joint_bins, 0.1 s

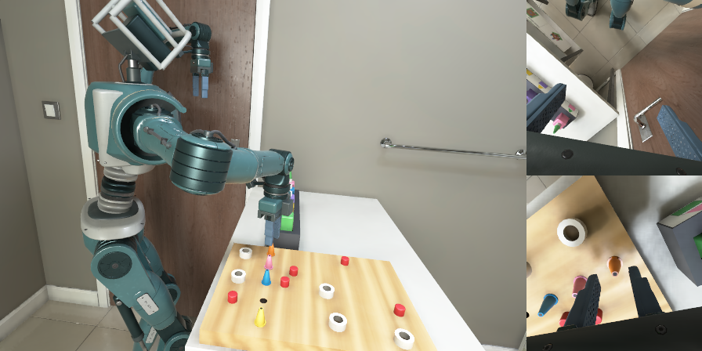R joints 90 88 -103 126 -98 80 -89, 323 -370 88, 0 0 -100, 79 62 0, 35. L joints -17 140 65 115 149 -95 65, 266 147 427, 0 0 -100, 0 100 0, 110. Torso joints 441. Base. Camera -46 -980 479, 45 84 -29, 89 -45 7

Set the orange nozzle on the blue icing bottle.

126 127 127 127 126 125 129 81 128 128 128 128 128 128 128 255 128 128 128 128
